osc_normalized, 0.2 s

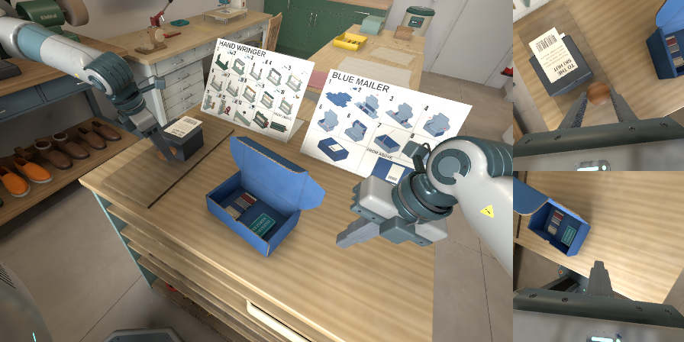R 558 -282 152, 0 31 -95, 37 -88 -29, 0. L 508 262 94, 28 -5 -96, -16 -99 0, 55. Base. Camera 231 -298 576, 58 44 -69, 65 -76 6

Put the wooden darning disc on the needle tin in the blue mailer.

[0.000, 0.000, 0.000, 0.000, 0.000, 0.000, 1.00, 0.048, -0.240, 0.095, 0.008, -0.030, 0.081, 0.18, 0.000, 0.000, 0.000]
